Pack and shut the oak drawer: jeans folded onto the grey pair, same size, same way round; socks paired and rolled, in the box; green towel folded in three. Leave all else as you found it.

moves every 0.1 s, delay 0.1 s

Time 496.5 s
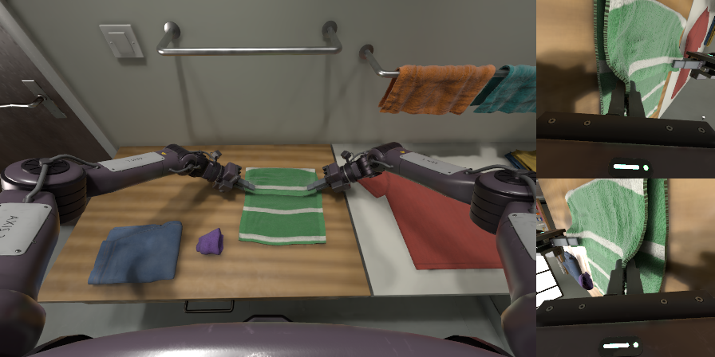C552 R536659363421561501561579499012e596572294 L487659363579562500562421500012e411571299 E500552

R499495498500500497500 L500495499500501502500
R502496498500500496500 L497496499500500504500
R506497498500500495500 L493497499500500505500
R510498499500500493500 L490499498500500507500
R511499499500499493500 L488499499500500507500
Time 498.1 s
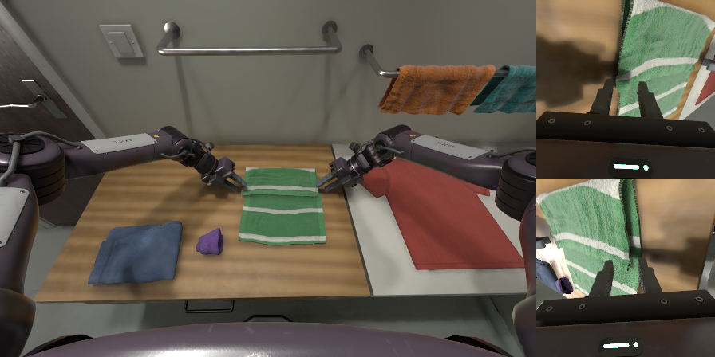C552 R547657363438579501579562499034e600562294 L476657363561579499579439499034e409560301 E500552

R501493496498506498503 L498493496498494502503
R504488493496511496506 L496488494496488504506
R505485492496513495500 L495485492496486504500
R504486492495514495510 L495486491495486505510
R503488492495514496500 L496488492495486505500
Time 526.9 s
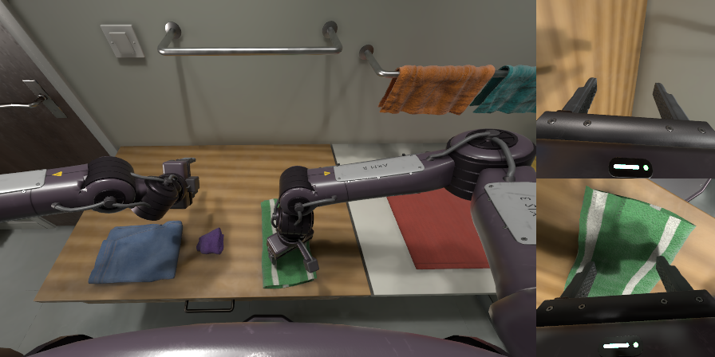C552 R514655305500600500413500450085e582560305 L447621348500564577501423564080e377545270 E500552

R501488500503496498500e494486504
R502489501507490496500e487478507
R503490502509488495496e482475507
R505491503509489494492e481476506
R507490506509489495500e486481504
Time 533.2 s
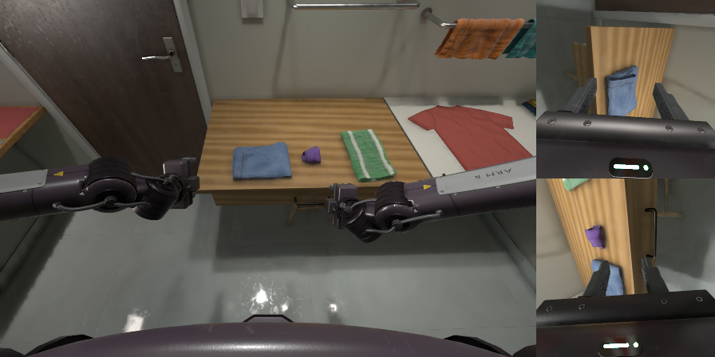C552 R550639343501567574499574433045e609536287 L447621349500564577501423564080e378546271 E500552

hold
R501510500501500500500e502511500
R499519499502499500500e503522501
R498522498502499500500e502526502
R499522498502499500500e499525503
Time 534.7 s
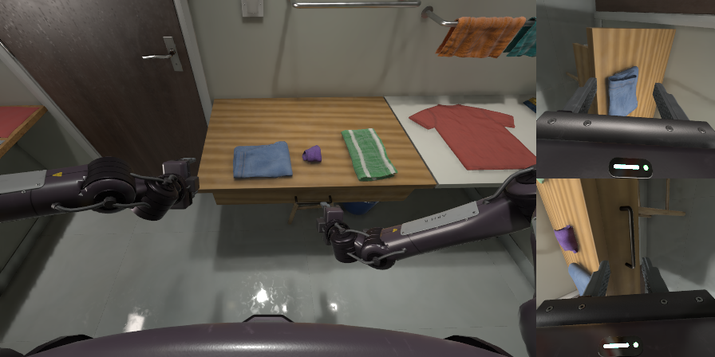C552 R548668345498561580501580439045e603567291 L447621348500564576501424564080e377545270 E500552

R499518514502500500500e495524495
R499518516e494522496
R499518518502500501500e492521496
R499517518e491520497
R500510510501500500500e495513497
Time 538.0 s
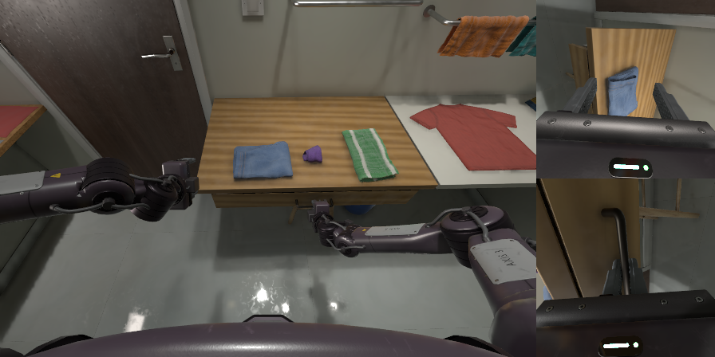C552 R547690363499557582501582443010e594589285 L447621347500565576501424565080e377545268 E500552

R500500468e509503491
R501500466e510504489
R501500464e510505488
R501500463e510506486
R501500462e509505487
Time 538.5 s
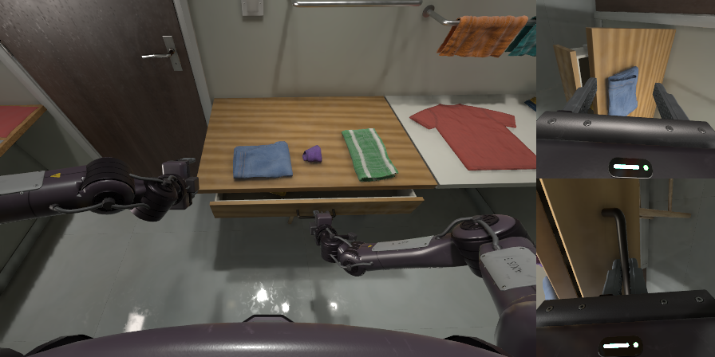C552 R547690351499557582501582443010e598591280 L447621347500565576501424565080e377545268 E500552

R501500462e508506487
R501500462e508507485
R501500461e507506486
R501500460e506507486
R501500460e507508484
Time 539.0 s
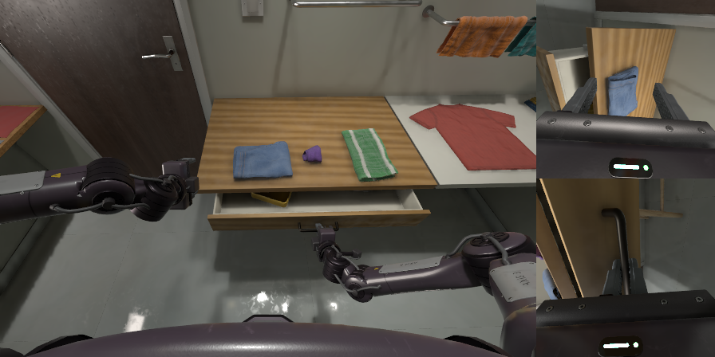C552 R548690337499557582501582443010e601594274 L447621348500565576501424565080e377546268 E500552

R501500459e506507485
R501500459e505507484
R501500460e505508482
R501500460
R501500460
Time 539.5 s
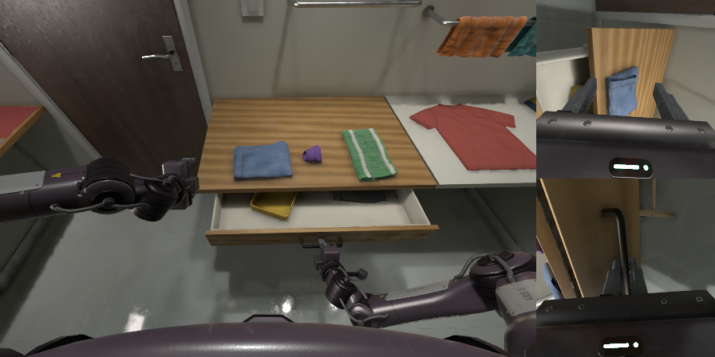C552 R548690321499556583501583444010e603598266 L447621348500565576501424565080e377545269 E500552

R501501460e503507484
R500501460e504508479
R500501460e504508477
R500501460e504507477
R500501462e504507477
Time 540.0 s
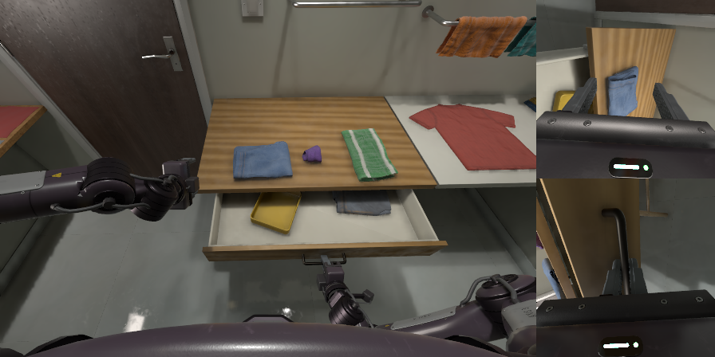C552 R548690308499556583501583444010e604602257 L447621348500564576501424564080e377546269 E500552

R500501463e504506477
R500501463e503505477
R500501464e503504476
R500501465e503503477
R500501466e502502478
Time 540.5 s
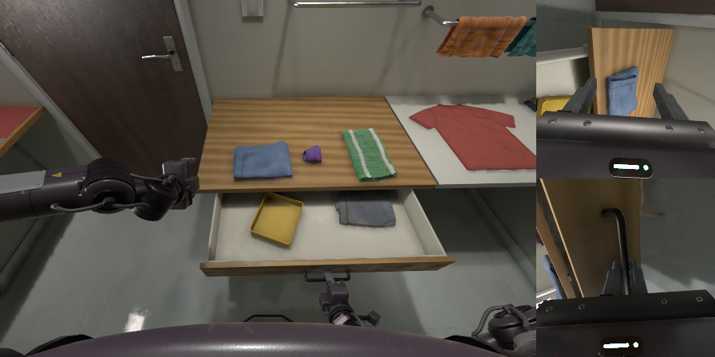C552 R549690296499556583501583444010e605605246 L447621348500564576501424564080e377546269 E500552

R500501468e502501478
R500501470e502501479
R500501471e502501482
R500501473e501500485
R500501479e501500490
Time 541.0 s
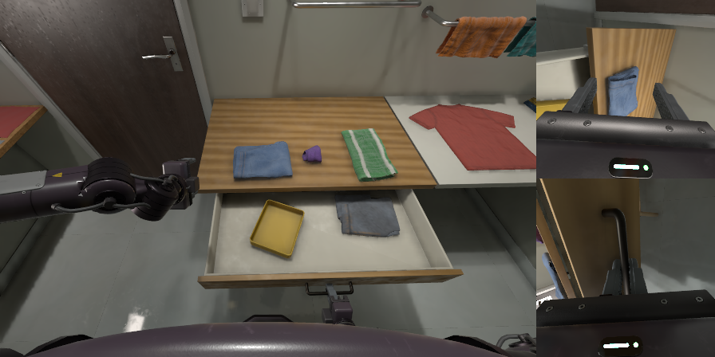C552 R549690287499556583501583444010e606606237 L447621348500565576501424565080e377545269 E500552

R500501484
hold
hold
R501501493499500500500e502498495
R501500499500500500515e502498493
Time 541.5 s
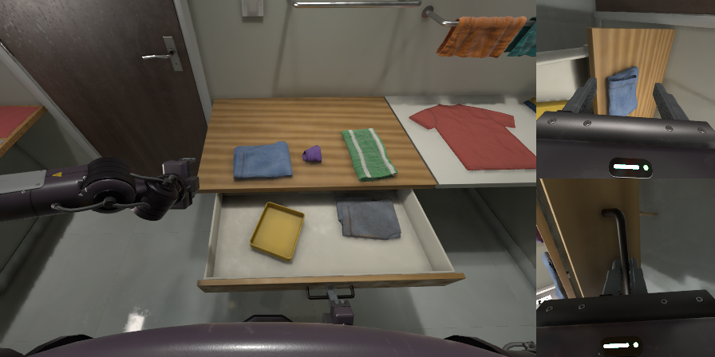C552 R549690286499556583501583444010e606605236 L447621348500565576501424565080e377545269 E500552

R502500500e502499495
hold
hold
hold
hold
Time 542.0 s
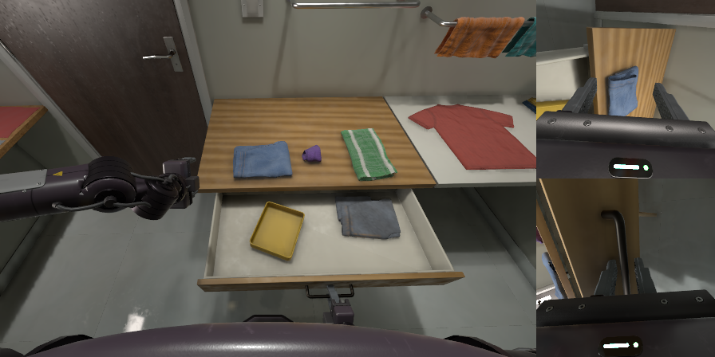C552 R549690287499556583501583444025e606605236 L447621349500564576501424564080e377546271 E500552

R500499500500500500510
R501496496
R501490493501500500506e503496491
R500486484e505494481
R500484478e506493478
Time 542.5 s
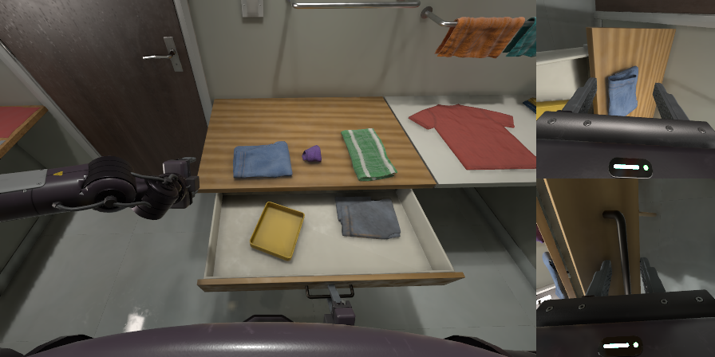C552 R549688284499556583502583444040e608604231 L447621349500564576501424564080e377546271 E500552

R500488485e504495486
hold
hold
hold
R500500499
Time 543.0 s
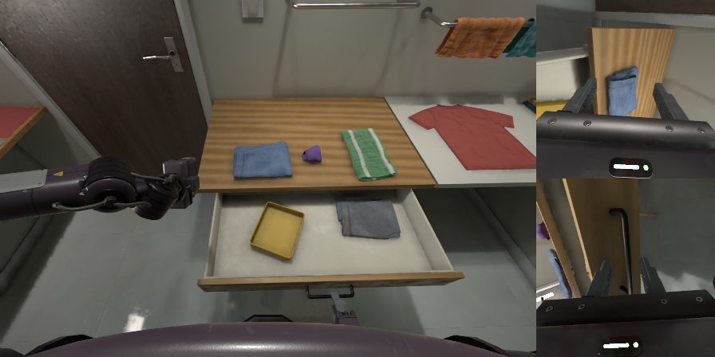C552 R549684279499556583502583444040e609602228 L447621349500564576501424564080e377546271 E500552

hold
R500500497 L500499498
L499499498
hold
hold
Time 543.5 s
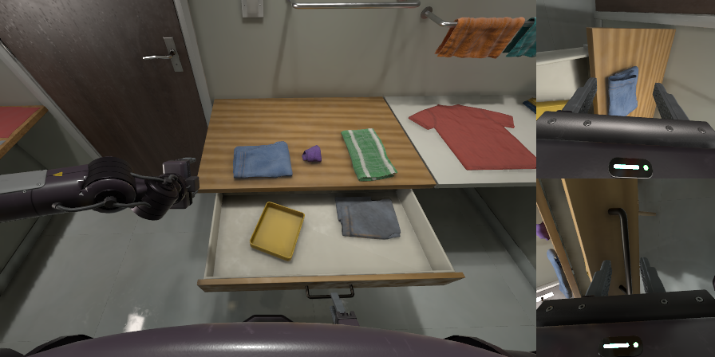C552 R549684279499556583502583444040e608603227 L446621349500564576501424564080e377546270 E500552

hold
R499486500498500501503e507492494
R498473500496500501505e512485488
R497469500496500500500e512483486
R496470503496500500508e509486487
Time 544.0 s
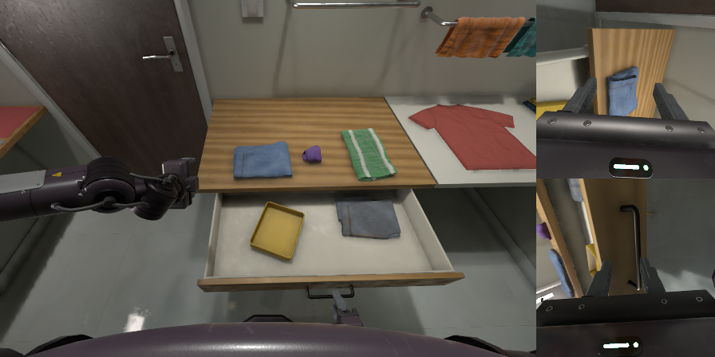C552 R548675279499560580501580440045e613597223 L446621349500564577501423564080e377546270 E500552

R495472505496500500500e508489494
R495474506496500500500
R494477507496500500500
R494480508496500500509 L501500500500500500503
R493482510496499501500 L505504503497500500500
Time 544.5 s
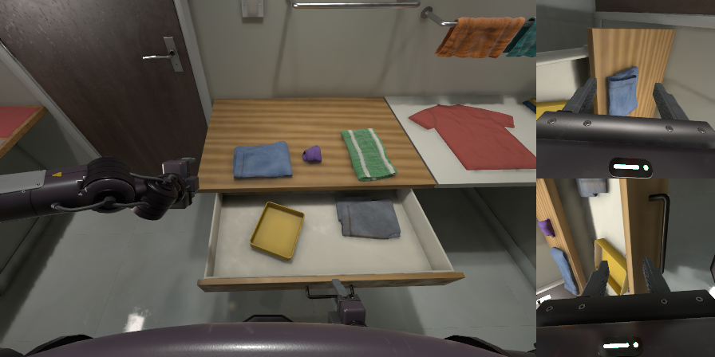C552 R545662283498567574501574433057e616593223 L446621349500564576501424564080e377546271 E500552

R491484513495498501507 L509507508494500499505
R490485520494498501500 L511509510493500499500
R489485525494499502506 L511510510493500499504
R487486529494499502500 L510510510493500499500
R486487531494498502507 L510509509493500499500
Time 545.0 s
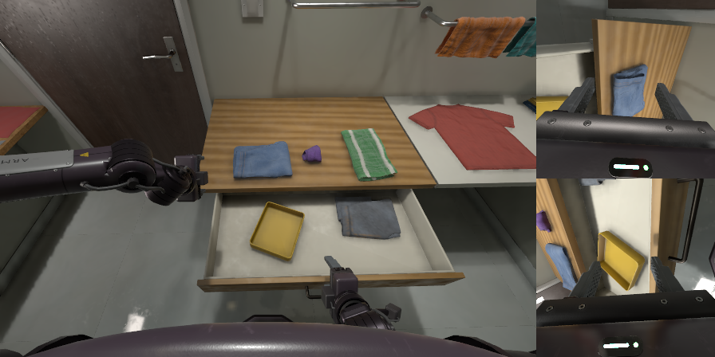C552 R539654295495574567501567426070e616594229 L452626354502573568500432573086e384545281 E500552

R487488530495498502500 L509507508494500499500
R489490528495499502500 L508506507494500499500
R489492526496499501507e497504501 L508506506495500499505
R490493524496499501500e486517486 L508506506496501500500
R489495522496499501500e471531475 L507506505496501500500
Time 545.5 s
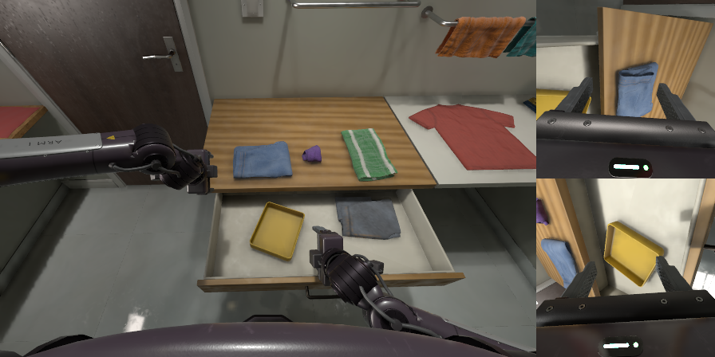C552 R533649311491580559501560420084e614597232 L457631359503580560499440580091e390545288 E500552

R490496523496499501506e453542472 L506505506495500499500
R489497527495498502500e434549478 L508506508494500499500
R490498531494498501503e419549491 L510509509493500499504
R490500532493499500500e417539506 L511510510493500499500
R488500532493499500500e427526520 L511509510493500499500
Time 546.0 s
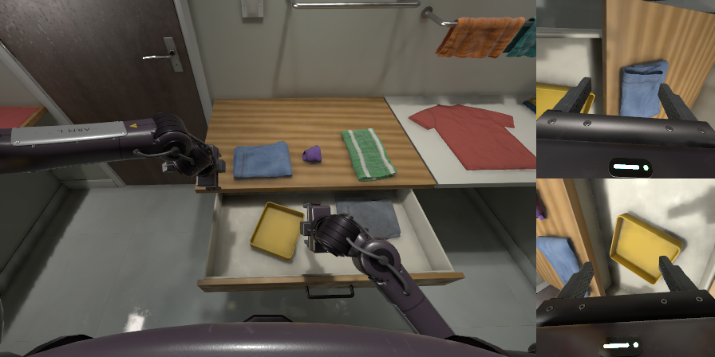C552 R528648327489586550502551414093e579620225 L461635364505587550498450587095e398546295 E500552

R488499531493500500500 L510508509493500499500
R489499531493500500505 L510508509493500499504
R489499531493500500500 L511508509493501499500
R489500531493500500500 L512508509493501499500
R490500531493500500500 L511509509494500499500
